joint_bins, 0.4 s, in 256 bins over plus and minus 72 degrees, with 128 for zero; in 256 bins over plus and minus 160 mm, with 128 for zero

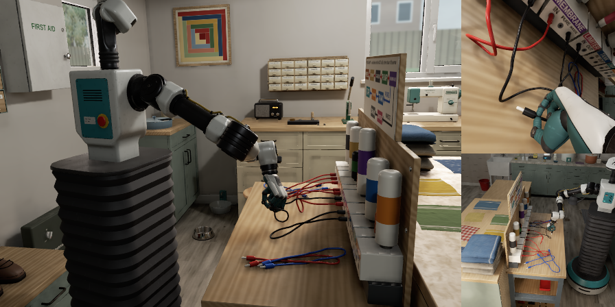R joints -28 65 112 49 -90 115, 237 -479 63, -16 41 -90, -15 -91 -39, 0, tips 18 37 106, 19 53 108, 6 46 62, -10 44 56, -22 42 51. Torso joints 425. Base. Camera -1032 -968 593, 87 44 -22, 44 -90 -4

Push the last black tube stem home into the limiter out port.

136 111 126 101 113 162 0 127 126 130 127 130 130 128 128 128 128 128 127 128 128 128 128 128 128 128
